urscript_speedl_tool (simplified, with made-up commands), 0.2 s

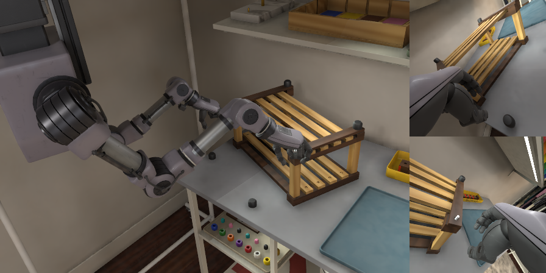R 190 699 924, 14 99 -1, 99 -14 0, 39, tips 15 20 124, 23 74 125, 5 74 125, -11 40 66, -27 38 60. L -46 787 1296, 9 100 0, -100 9 -2, 39, tips 15 -20 124, 23 -74 126, 5 -74 125, -11 -40 66, -27 -37 59. Base. Camera 924, -6 54 84, 99 11 0

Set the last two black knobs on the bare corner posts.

right: speedl(in_tool([-0.006, -0.076, 0.055, 0.07, 0.08, -0.68]), a=5)
right: rq_move(152)
right: set_thumb([0.000, 0.000, 0.000])
right: set_index([0.000, 0.000, 0.000])
right: set_middle([0.000, 0.000, 0.000])
right: set_ring([0.000, 0.000, 0.000])
right: set_little([0.000, 0.000, 0.000])
left: speedl(in_tool([0.023, 0.044, 0.113, -0.13, -0.01, 0.01]), a=5)
left: rq_move(151)
left: set_thumb([0.000, 0.000, 0.000])
left: set_index([0.000, 0.000, 0.000])
left: set_middle([0.000, 0.000, 0.000])
left: set_ring([0.000, 0.000, 0.000])
left: set_little([0.000, 0.000, 0.000])
set_base([0.000, 0.000, 0.00])
